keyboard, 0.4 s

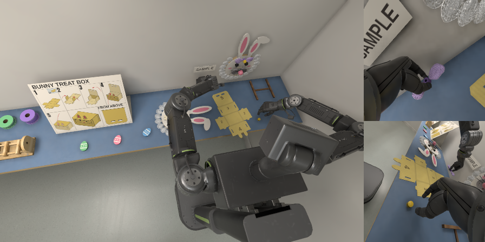R 550 965 486, 0 100 0, -99 0 17, 17, tips 13 18 105, 13 60 105, 6 36 63, -8 34 55, -18 33 50. L 195 971 672, 0 100 0, 27 1 -96, 3, tips 13 -28 104, 13 -51 105, 6 -38 53, -8 -35 47, -18 -35 43. Base. Camera 1019, 6 91 41, 100 -7 0

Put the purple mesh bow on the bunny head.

L> a9 r1 s17 e9 x3 ring -1 -1 0
